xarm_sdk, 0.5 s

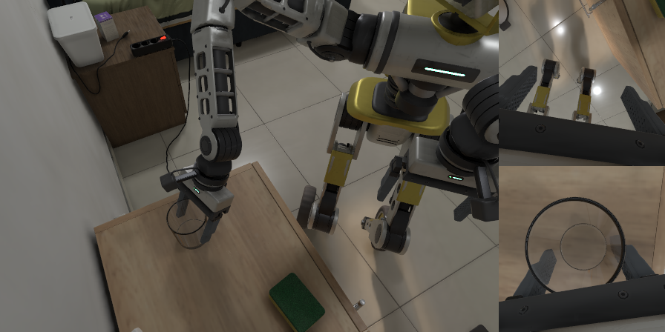R 483 -416 843, 41 -22 -89, -47 -88 0, 75. L 403 -23 1013, 0 0 -100, 0 -100 0, 110. Camera 732 -208 1471, -56 -18 -81, -31 95 0
right.set_servo_cartesian([483.1, -416.0, 843.0, 180.0, -27.7, -27.8])
right.set_gripper_position(577)
left.set_servo_cartesian([402.8, -22.7, 1012.7, 179.9, -0.1, 0.1])
left.set_gripper_position(850)

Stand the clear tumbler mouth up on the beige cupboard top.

right.set_servo_cartesian([482.5, -415.3, 839.0, 180.2, -27.3, -28.0])
right.set_gripper_position(848)
left.set_servo_cartesian([403.3, -22.7, 1012.5, 179.9, -0.1, 0.1])
